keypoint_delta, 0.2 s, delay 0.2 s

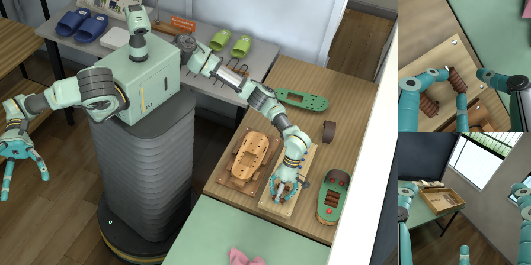R -444 927 648, 18 7 -98, -98 1 -18, 142, tips 0 -82 147, 71 41 147, -71 41 147. L 353 1388 919, -16 92 -35, -40 -38 -83, 48, tips 0 28 147, 26 -21 147, -26 -21 147. Base. Camera 2268, 3 75 67, 100 -4 0

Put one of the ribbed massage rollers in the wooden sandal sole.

R500501499500499500500499500 L470474524524507507519496492t500500500i496505499m504506499 B500500500
